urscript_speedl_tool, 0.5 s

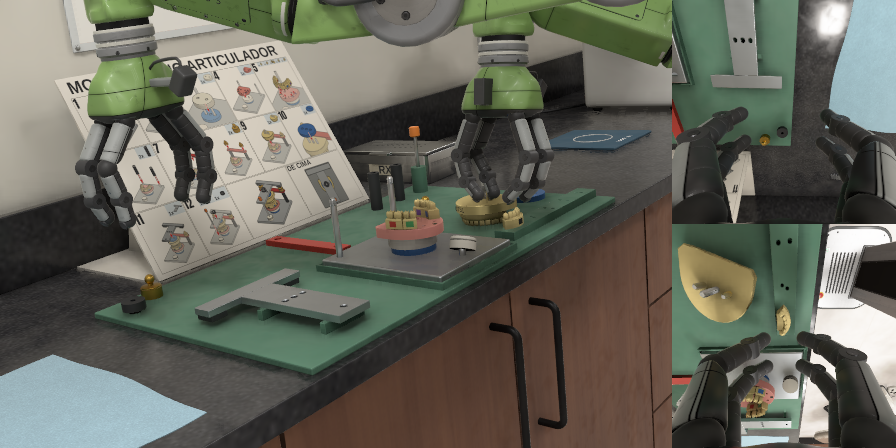R 171 257 1060, -12 98 -13, 75 0 -66, 28, tips 19 -22 146, 18 22 147, -18 22 147, -18 -21 146. L -213 183 896, 0 100 0, -67 0 -74, 80, tips 18 48 147, 18 -48 147, -18 -48 147, -18 48 146. Base. Camera 327, -3 25 97, 99 13 0

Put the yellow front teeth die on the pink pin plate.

speedl(in_tool([0.011, -0.001, 0.056, 0.00, 0.00, 0.00]), a=5) # right
rq_move(199) # right
set_thumb([0.000, 0.000, 0.000]) # right
set_index([0.000, 0.000, 0.000]) # right
set_middle([0.000, 0.000, 0.000]) # right
set_ring([0.000, 0.000, 0.000]) # right
speedl(in_tool([0.000, 0.000, 0.000, 0.00, 0.00, 0.00]), a=5) # left
rq_move(92) # left
set_thumb([0.000, 0.000, 0.000]) # left
set_index([0.000, 0.000, 0.000]) # left
set_middle([0.000, 0.000, 0.000]) # left
set_ring([0.000, 0.000, 0.000]) # left
set_base([0.000, 0.000, 0.000])
